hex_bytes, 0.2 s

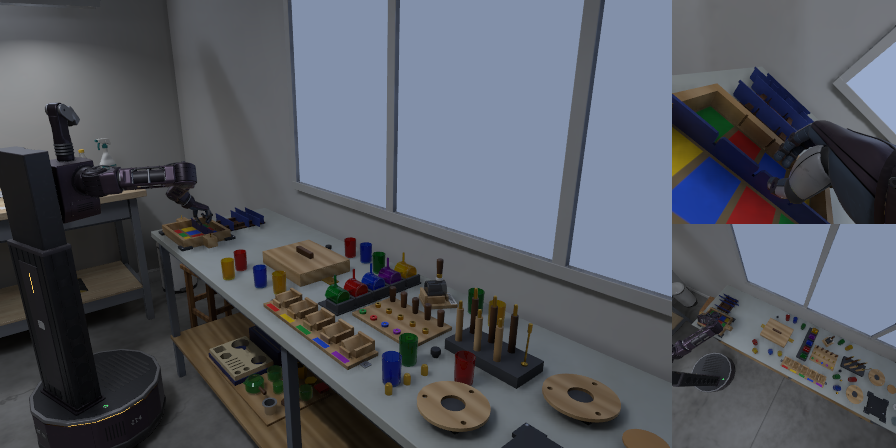R -622 667 2122, 9 99 8, 80 -12 59, 20, tips 12 23 104, 20 55 106, 5 55 105, -8 34 55, -18 33 50. Base. Camera 732, -1 31 95, 100 2 0

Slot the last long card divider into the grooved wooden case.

83A98773E8077F77FEC0C800800800800800800800800800800800800800800800800800800
